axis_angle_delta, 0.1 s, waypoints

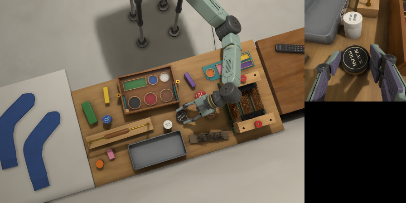R 822 -151 834, 9 -78 -62, -99 -11 0, 53. Base. Camera 817 -311 1923, -10 4 -99, 34 94 0

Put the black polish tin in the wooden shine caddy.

position: -0.1 0.1 0.1; rotation: 0.11 -0.93 0.35 0.6; gripper: 4.7
base: 0.0 0.0 0.0
